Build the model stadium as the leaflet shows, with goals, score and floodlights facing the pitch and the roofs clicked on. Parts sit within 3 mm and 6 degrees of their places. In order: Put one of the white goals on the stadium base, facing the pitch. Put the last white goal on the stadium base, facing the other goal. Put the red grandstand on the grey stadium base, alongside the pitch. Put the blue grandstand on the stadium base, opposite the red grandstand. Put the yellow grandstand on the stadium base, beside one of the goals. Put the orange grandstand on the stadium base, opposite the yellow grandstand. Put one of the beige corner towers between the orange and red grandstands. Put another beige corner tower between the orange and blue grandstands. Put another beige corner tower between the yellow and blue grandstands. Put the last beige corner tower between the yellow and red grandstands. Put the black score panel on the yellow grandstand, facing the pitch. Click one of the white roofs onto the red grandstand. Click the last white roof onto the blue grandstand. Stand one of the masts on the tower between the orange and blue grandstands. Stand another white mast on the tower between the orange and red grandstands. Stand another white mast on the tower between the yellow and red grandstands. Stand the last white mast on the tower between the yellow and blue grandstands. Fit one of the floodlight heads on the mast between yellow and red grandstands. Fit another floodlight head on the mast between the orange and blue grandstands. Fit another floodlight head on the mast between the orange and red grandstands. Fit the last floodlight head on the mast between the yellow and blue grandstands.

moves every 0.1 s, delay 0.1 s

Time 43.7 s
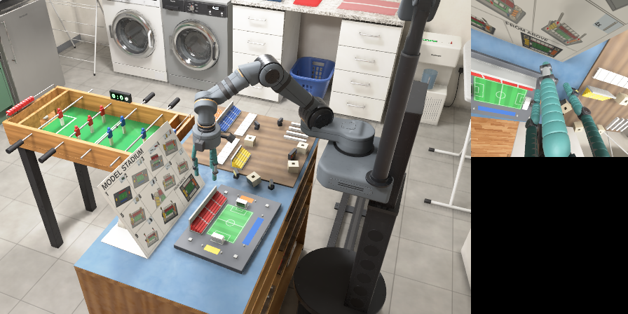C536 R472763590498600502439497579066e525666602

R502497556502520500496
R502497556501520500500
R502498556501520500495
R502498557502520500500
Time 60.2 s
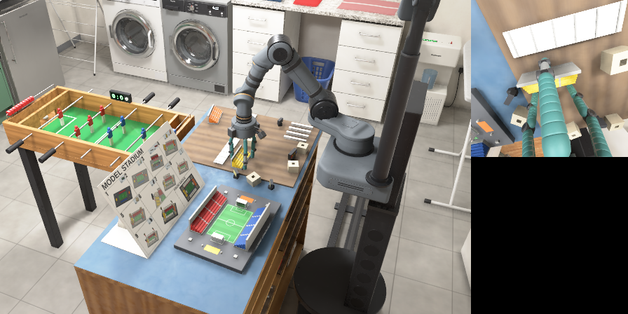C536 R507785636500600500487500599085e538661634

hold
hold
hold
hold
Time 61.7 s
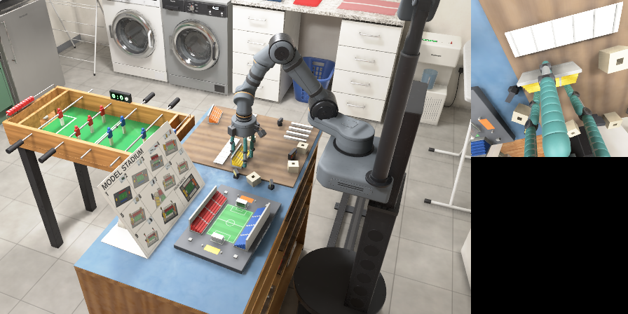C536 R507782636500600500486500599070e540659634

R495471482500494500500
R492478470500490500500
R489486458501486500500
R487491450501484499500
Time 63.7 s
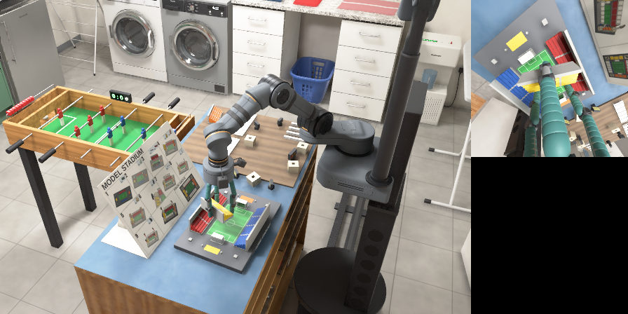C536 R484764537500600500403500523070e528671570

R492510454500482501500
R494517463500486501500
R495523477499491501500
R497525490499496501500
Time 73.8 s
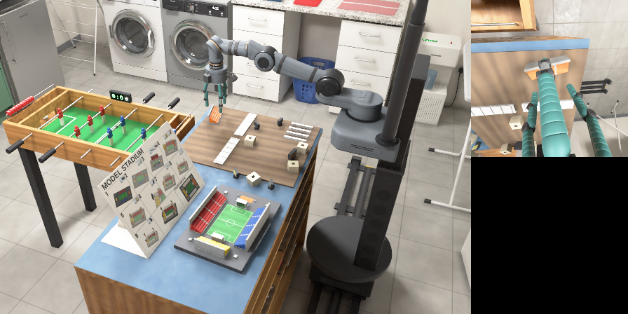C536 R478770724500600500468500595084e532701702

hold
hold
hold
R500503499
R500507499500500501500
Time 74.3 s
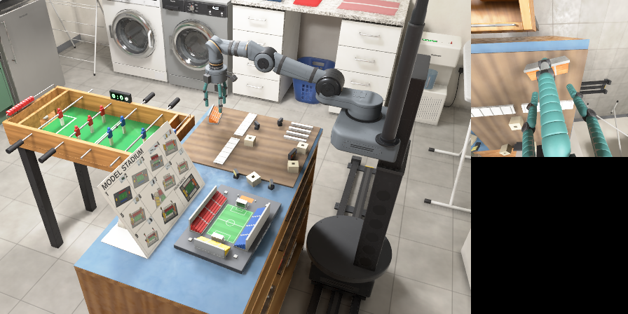C536 R478770724500600500468500595084e532702702

R500512500
R501515501
R500518500
R499520500
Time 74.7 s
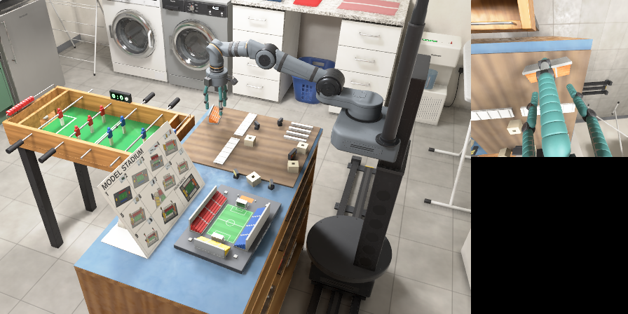C536 R478775724499600500468500595084e533698702

R499520500
R500517500
R500513500
R499508500
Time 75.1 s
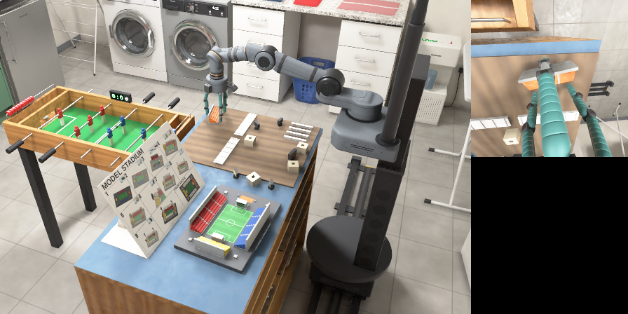C536 R478783724500600500468500595084e533700702

hold
hold
R500500500500500500480
hold
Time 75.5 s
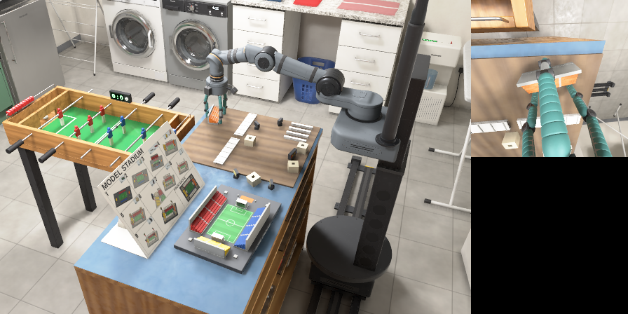C536 R478785724499600500468500595084e532701703

hold
hold
hold
hold
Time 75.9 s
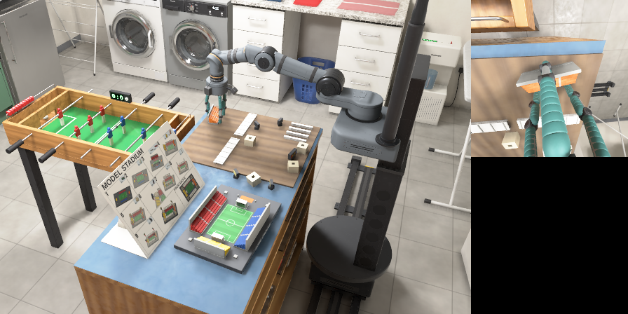C536 R478785724499600500468500595071e532701703

hold
R500500500500500500490
hold
hold
hold
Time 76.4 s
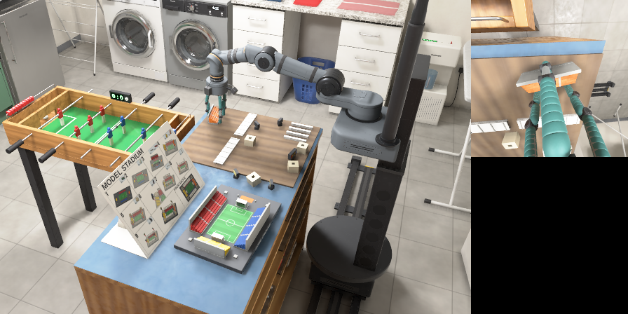C536 R478785724499600500468500595070e532701703

hold
R501494499500501500500
R501488495500502500500
R503482484500506500500
R506480471500510500500
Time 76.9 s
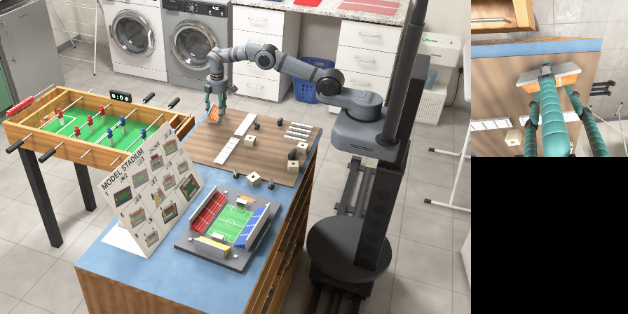C536 R478782722499600500470500595070e533699702

R508481459500513500500
R511485451500516499500
R512489448500517499500
R512491447500518499500
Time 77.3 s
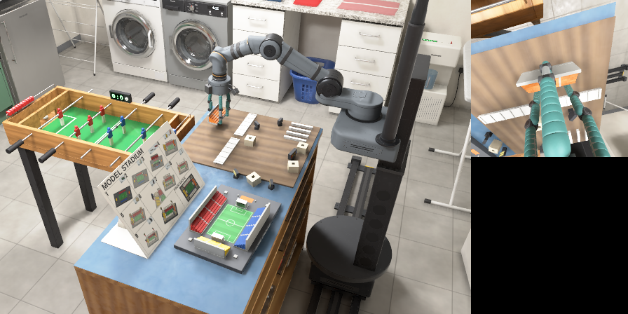C536 R481775707498600500488500599070e536683692

R512492447499518499500
R511493447499518499500
R511494447500518499500
R511495447500519499500
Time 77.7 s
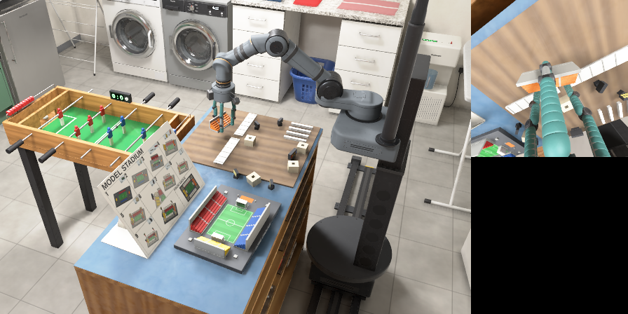C536 R486771681499600500518500598070e539673678

R511495447500519500500
R511496447500518500500
R511497447499518499500
R511497447499518499500
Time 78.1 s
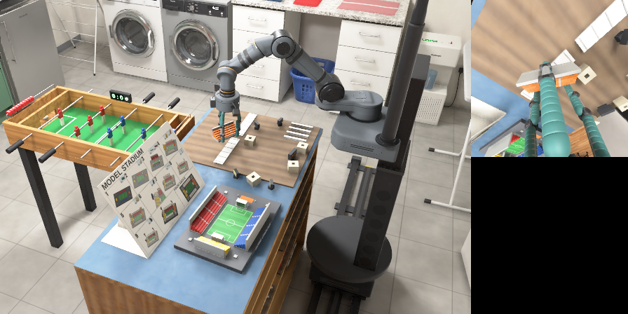C536 R490770658499600501544500590070e543668663

R511498447500518500500
R511499446500518500500
R511499446499518500500
R511500447499518500500
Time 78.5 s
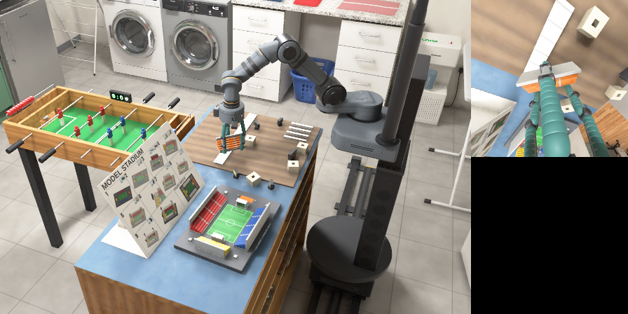C536 R495769635499600500567500574070e545666648

R511501447500518500500
R511501447500518500500
R510502446499518500500
R510503447499518500500
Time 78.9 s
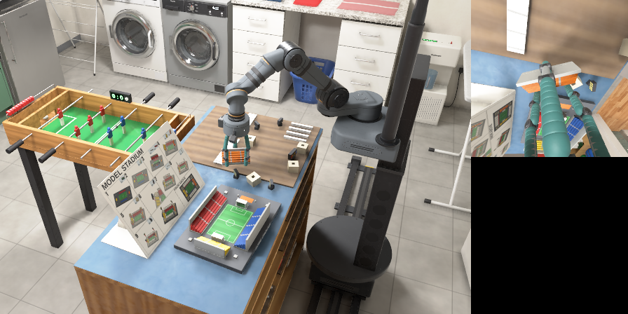C536 R500769612499600500584500554070e548667634

R510504447500518500500
R511505447500518501500
R511508447499518501500
R510510449499517501500
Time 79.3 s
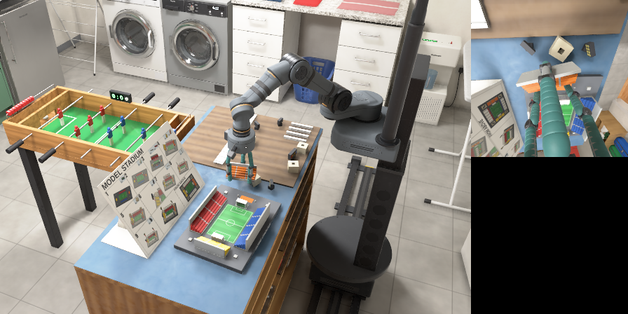C536 R504771589499600500596501529070e550672618

R508512458499515500500
R506513468499511500500
R503511482499506500500
R501508492499503501500
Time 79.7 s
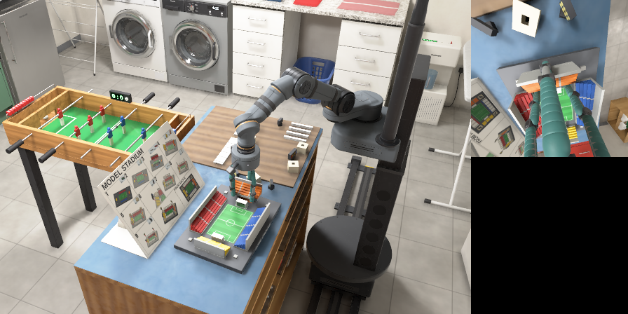C536 R507777572499600500600501509070e551679606

hold
R500501500500500500500
hold
hold
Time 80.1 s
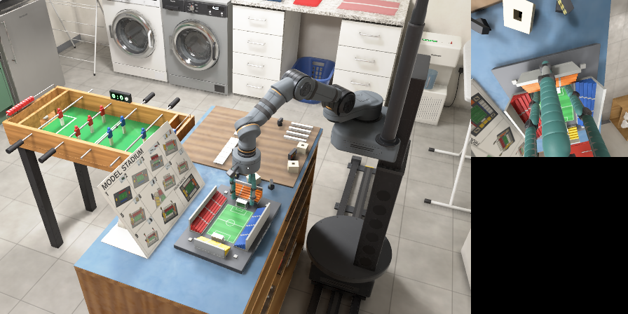C536 R507778571499600499600501508070e551680604

hold
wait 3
R500502501
R500503501501500500500
R500504501
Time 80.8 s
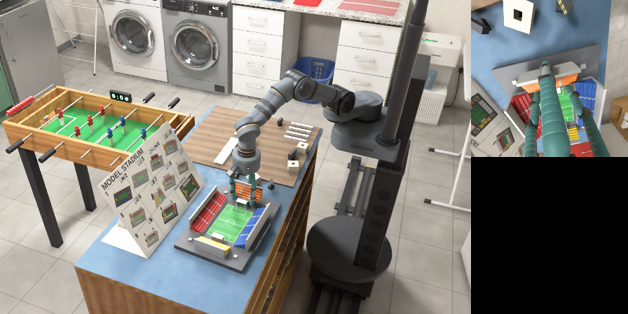C536 R507779571499600499600501508070e551681604

R500505500
R500505500
R500504500
R500504500
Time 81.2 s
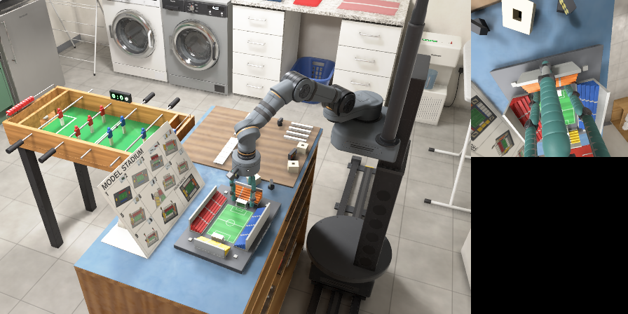C536 R507781571499600500600501508070e550682603

R500504500
R500504500
hold
R500501500
